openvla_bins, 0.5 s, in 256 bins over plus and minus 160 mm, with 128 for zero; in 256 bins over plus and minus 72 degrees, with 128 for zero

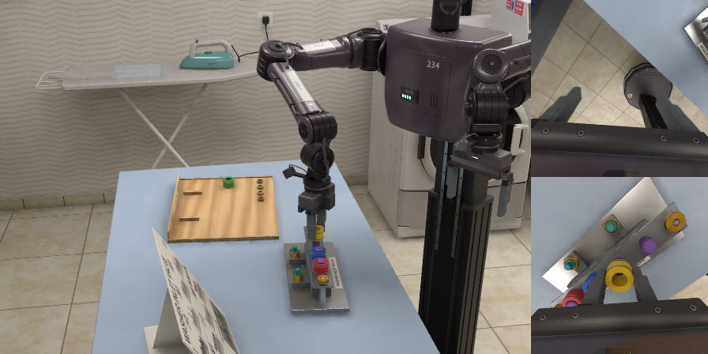R 131 140 1801, 2 91 41, 55 -36 76, 36. L 443 50 1469, 2 91 42, -67 -30 68, 110. Base. Camera 1861, -2 -91 -42

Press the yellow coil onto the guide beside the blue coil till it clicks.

128 149 138 128 128 128 63 128 128 128 128 128 128 255 128 128 128
